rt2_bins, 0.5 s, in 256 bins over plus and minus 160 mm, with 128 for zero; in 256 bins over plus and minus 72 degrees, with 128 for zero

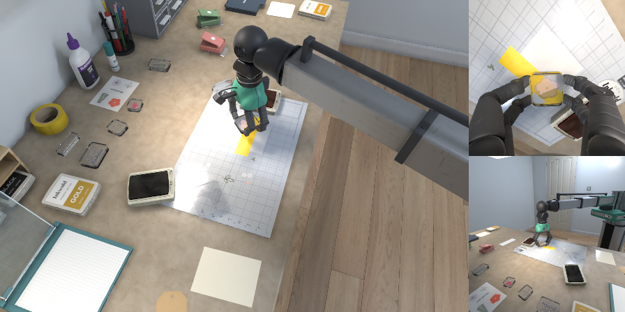R 930 345 33, 0 0 -100, 100 2 0, 44, tips 18 -30 146, 18 30 146, -18 30 146, -18 -30 146. Camera 416 642 714, 52 -26 -82, -45 -89 0

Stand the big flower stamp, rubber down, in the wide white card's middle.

0 119 138 128 128 129 127 196 128 128 128 128 128 128 128 128 128 128 128 128
